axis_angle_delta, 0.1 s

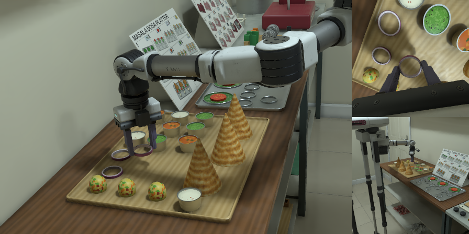R 748 278 70, 0 0 -100, -71 -71 0, 52. Base. Camera 267 1252 631, 33 -85 -41, -94 -32 -10

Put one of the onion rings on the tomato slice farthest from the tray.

position: -0.2 -2.5 0.0; gripper: 5.0
base: 0.0 0.0 0.0
